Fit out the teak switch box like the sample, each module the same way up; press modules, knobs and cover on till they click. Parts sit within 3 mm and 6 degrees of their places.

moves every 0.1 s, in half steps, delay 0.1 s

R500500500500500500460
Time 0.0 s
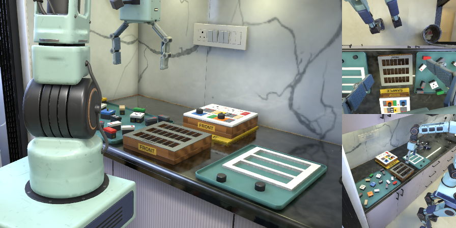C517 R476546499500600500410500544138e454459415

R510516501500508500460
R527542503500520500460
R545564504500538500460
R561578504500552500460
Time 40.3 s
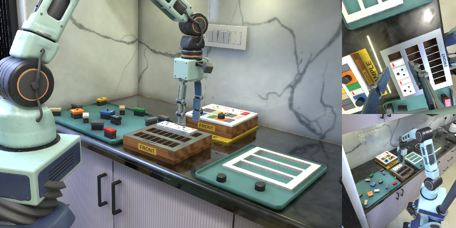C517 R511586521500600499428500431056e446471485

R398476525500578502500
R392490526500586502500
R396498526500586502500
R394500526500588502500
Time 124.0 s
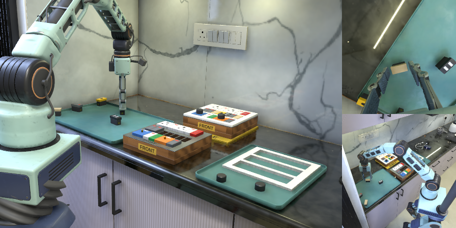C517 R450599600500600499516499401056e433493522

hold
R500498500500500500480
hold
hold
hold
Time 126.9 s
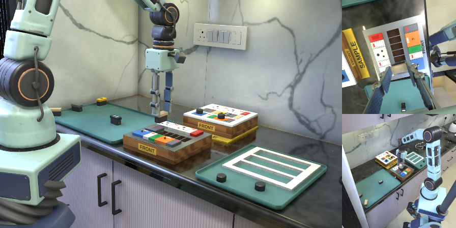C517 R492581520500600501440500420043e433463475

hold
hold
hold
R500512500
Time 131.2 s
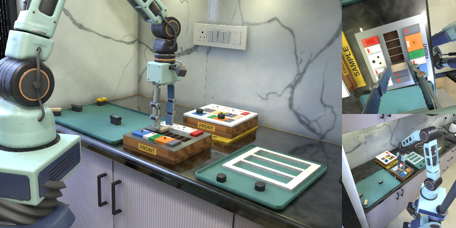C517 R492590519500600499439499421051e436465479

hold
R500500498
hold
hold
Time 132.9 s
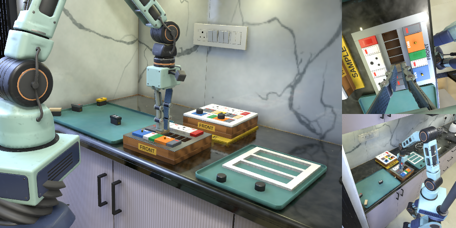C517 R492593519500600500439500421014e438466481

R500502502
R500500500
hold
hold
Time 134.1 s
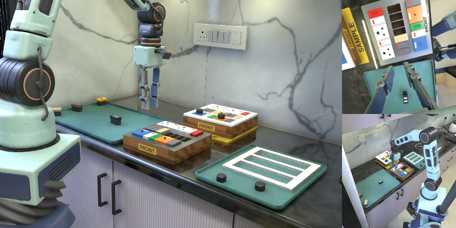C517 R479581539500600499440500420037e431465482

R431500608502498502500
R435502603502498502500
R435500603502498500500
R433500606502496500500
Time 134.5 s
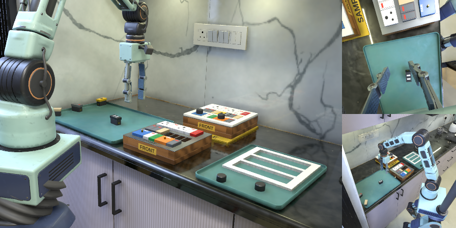C517 R465581562500600499441499419056e430469494

R431500606
R433502606
R435502605502498500500
R433500606
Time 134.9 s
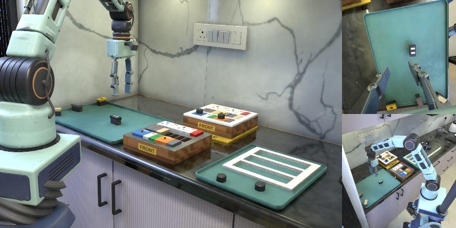C517 R450581586500600499442499418056e427477508

R433500604502498500500
R433500606
R438500599502498502500
R445500590
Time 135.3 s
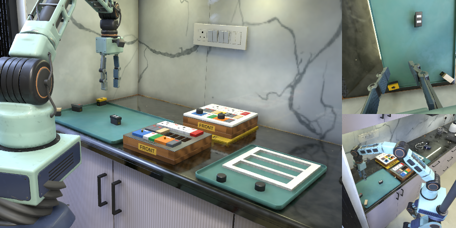C517 R436581608500600499443499418056e423492524

R457500572502498500500
R465500559
R477500539
R492500517
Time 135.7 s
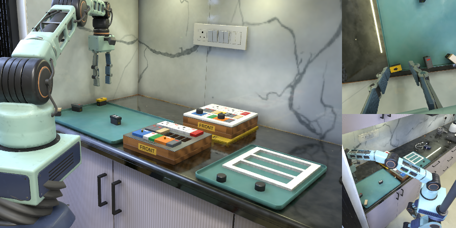C517 R425581624500600499444499417056e419514537

hold
hold
hold
hold
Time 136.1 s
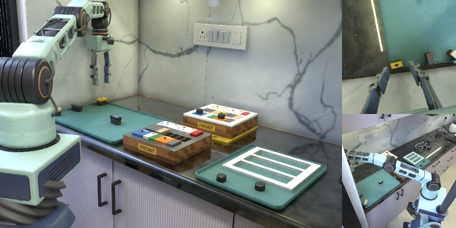C517 R424581626500600500444500417056e418518539

R500522512505500507500
R499546522510500513500
R501558520508500513500
R500552512505500507500
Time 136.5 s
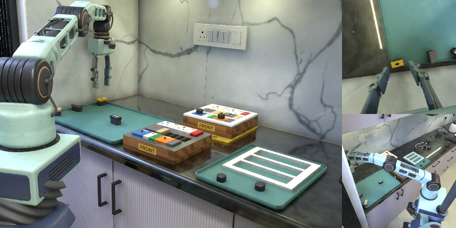C517 R424586629495600503444500417056e420518539

R499546506
R500538502
R502530502
R500520500
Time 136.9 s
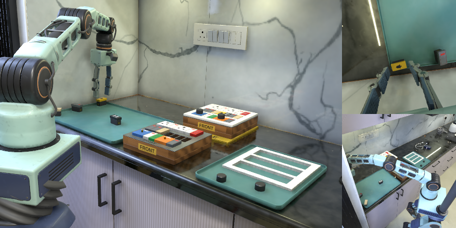C517 R424596630492600505444500417056e422520539

R500510500
hold
hold
R500500500500500500480
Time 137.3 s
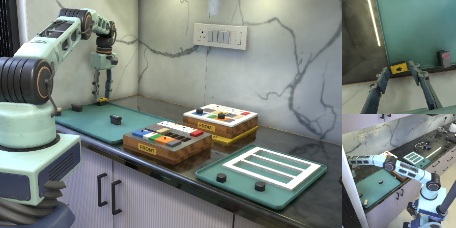C517 R424599630492600505444500417056e422520540

hold
hold
hold
hold
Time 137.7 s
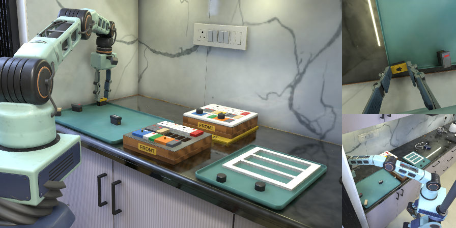C517 R424599630492600505444500417044e422520539

hold
R500484500500500500490
R500454500
R508430487
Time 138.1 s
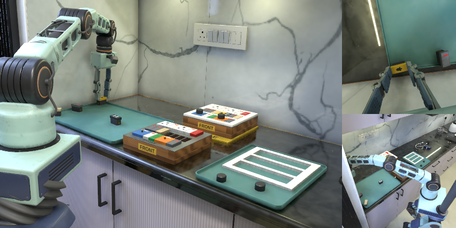C517 R424596630492600505444500417043e422520539

R523424463
R540436434
R553462412
R561484399e520396425
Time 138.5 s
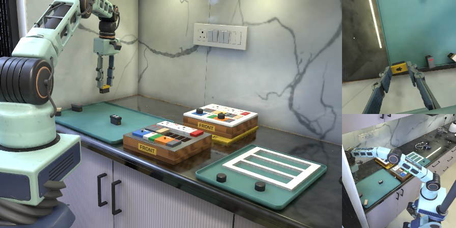C517 R430582620492600506444501417043e424504532

R565496395496502501500
R567500392496502499500
R568502390496502497500
R568500390
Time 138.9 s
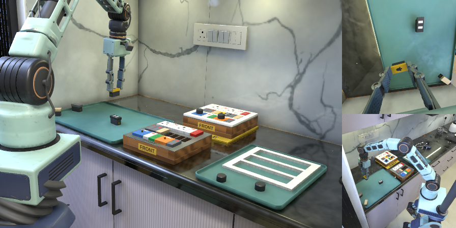C517 R444581598493600506443500417043e429484515

R569502392496502497500
R571502392
R569500392496502497500
R571500392496504497500
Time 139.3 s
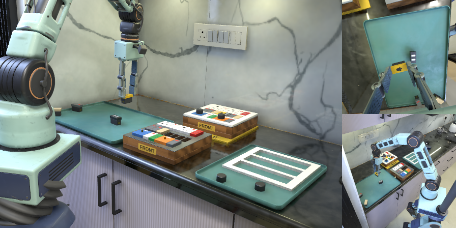C517 R460581574495600504442501418043e432473500

R571500392
R571500392496502497500
R571500392496502497500
R569500394497502496500
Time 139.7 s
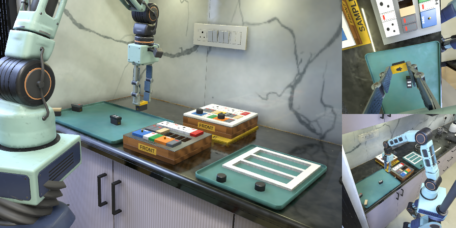C517 R475581550497600502441500419043e433467487

R569500394497502496500
R565500399
R560500405496502499500
R552500419496502499500
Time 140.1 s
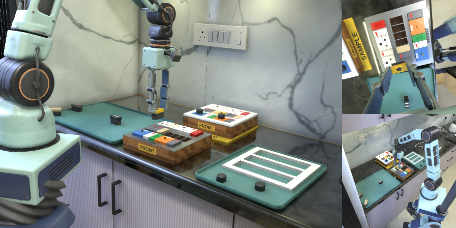C517 R489581528499600502440501420043e434464478

R544500432498502498500
R530500452
R513500478
hold
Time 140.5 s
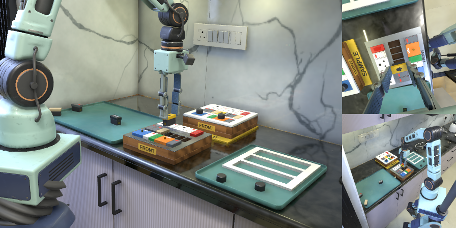C517 R497581514499600501439500421043e435463474

hold
hold
hold
R500510502505500505500
R500520502508500511500
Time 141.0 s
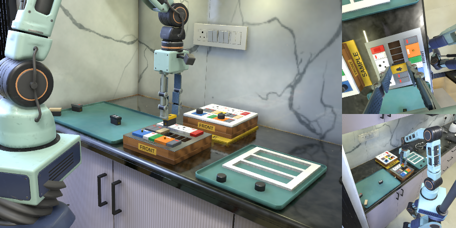C517 R497581514500600500439500421043e435463474

R500526502508500511500
R498526502505500507500
R498522500503500504500
R500520500
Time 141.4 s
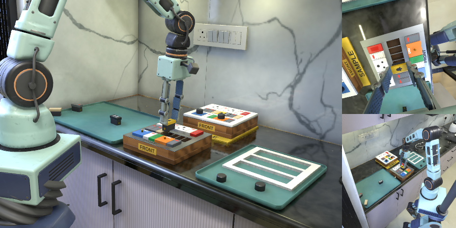C517 R497586515493600505439499421043e440465475

R502516500
R500516498
R500522498
R500530500
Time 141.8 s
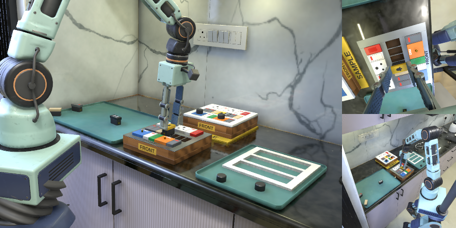C517 R497589515492600506439499421043e442466476

R500526502
hold
R500502500
R500498500
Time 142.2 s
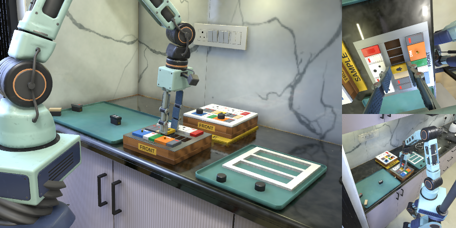C517 R497593515492600506439499421043e444467478

R500496500
hold
hold
R500496500500500500510
R500498500500500500508
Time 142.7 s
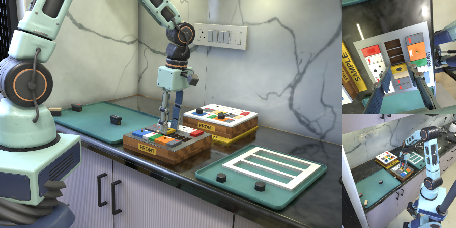C517 R497593515492600505439499421043e444467477

hold
hold
R498496502497500496500
R495490505490500487500
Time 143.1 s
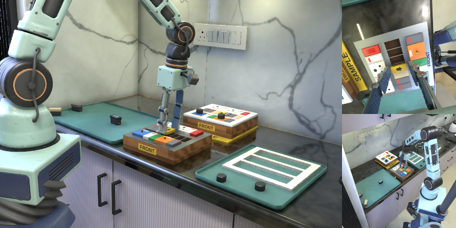C517 R497592515492600505439499421051e443467477

R495490505488500485500
R496496503
hold
hold
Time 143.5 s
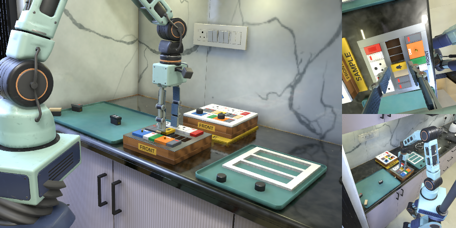C517 R496591516500600499439499421051e439466478

hold
R500500500500500500463
hold
hold
hold
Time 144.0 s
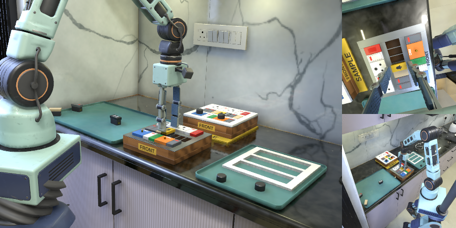C517 R497591515499600499439499421045e439466478

hold
hold
hold
hold
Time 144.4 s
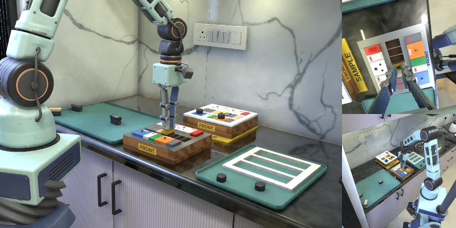C517 R497591515499600499439499421014e439466478

R500504500
R500512500
R500520500
R500520500
R500526500
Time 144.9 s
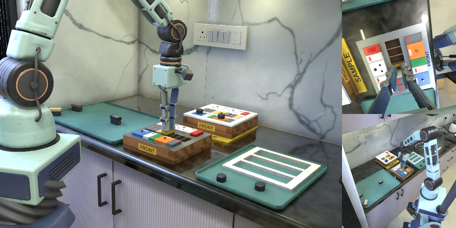C517 R496592515500600500439499421014e440466479

R500530500
R498530500
R500536500
R500534500
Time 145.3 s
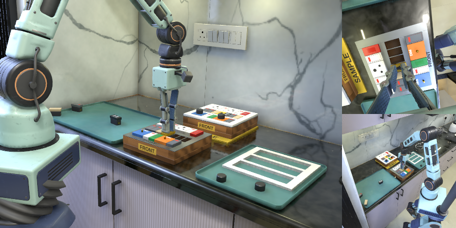C517 R497593515500600500439500421014e441466479

R500526500
R498516500
R498506500
R498500500
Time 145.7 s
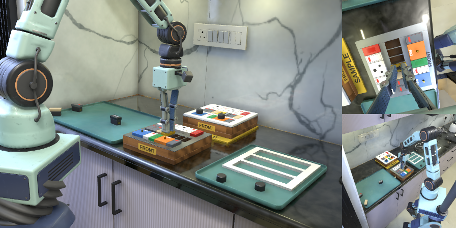C517 R497593515500600500439499421014e441466479

hold
R500500500
hold
hold
R497470504500508500540
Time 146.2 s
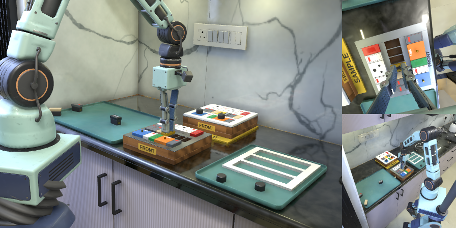C517 R496593515499600499439499421014e440466479

R488440516500518500540
R465440541500536498540
R442460568500558500534
R431480588500574500500
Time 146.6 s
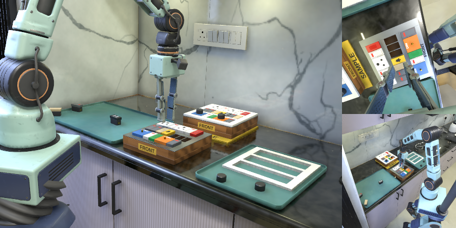C517 R493584520500600500428500431034e435464477

R426492594500584500500
R424498595500590502500
R427500592500590502500
R426502594500592500500e472514548
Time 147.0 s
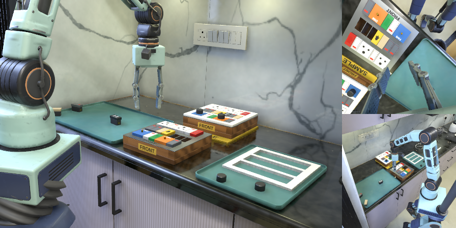C517 R477581539500600499401500484056e429464482

R426502594502590500500e468516551
R429500590502580500500
R434500583502570500500
R445500570502554500500
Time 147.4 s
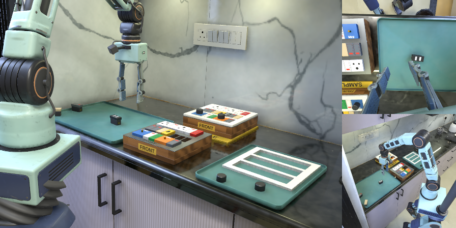C517 R461581560500600499412501547056e423468493

R455500556502540502500
R476500531502520502500
hold
R500500500
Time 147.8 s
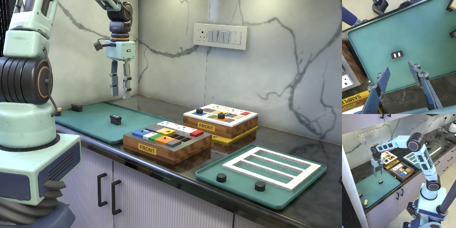C517 R452581572500600500430500571056e419471500

hold
R498504498500500500500
R490524487
R483544476498500500500
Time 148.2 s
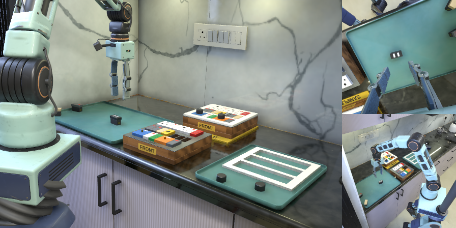C517 R452581572500600500430500572056e419471500

R485554478
R490556485
R495548493
R500538498
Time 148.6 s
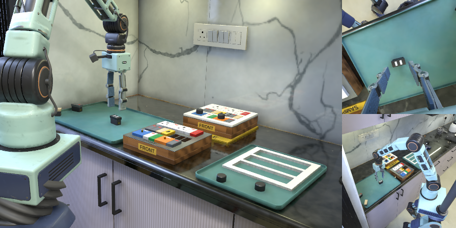C517 R449592567500600499430501572056e419472502

R502528500
R500520500
R500510500
hold
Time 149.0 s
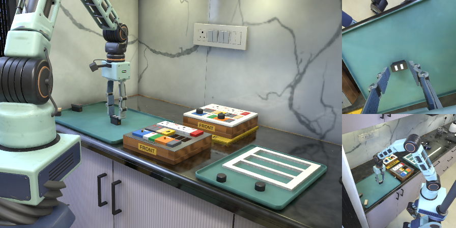C517 R449599567500600499430501572056e419474505

R500500500
hold
R500500500500500500480
hold
hold
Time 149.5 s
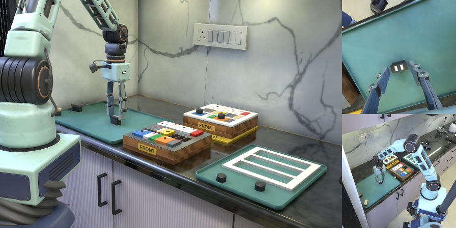C517 R449599567500600499430501572054e419474505

hold
hold
hold
R500496500500500500490
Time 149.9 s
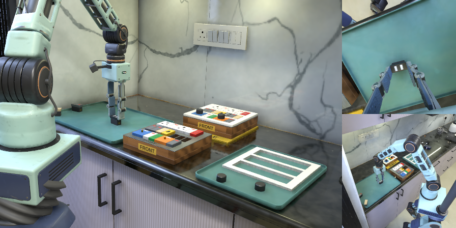C517 R449599567500600499430501572043e419474505

R500470500
R502440498500504500500
R518424482500518500500
R539428459500534500500
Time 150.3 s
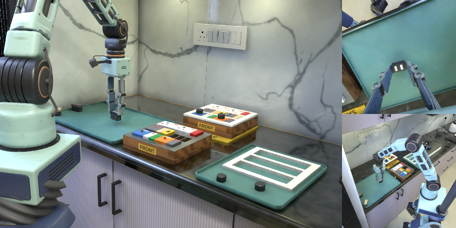C517 R449593567500600499431500572043e419472502

R558452436500546500500
R574474422498556500500
R580490417498564500500
R582498415500568500500
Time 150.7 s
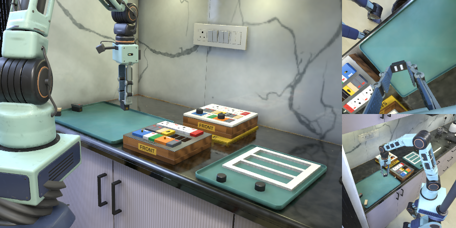C517 R461581554500600500458500591043e420466491

R582500415500570500500
R582500415498570498500
R584500414498570498500
R582500417500564498500
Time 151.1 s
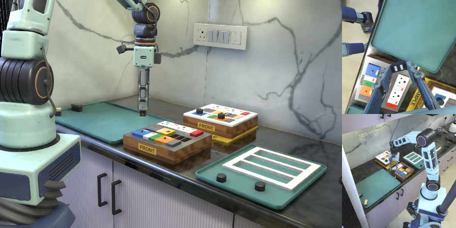C517 R478581536499600500510500599043e423464485

R574500422500556500500
R567500429500546500500
R559500440498536498500
R546500454498526498500
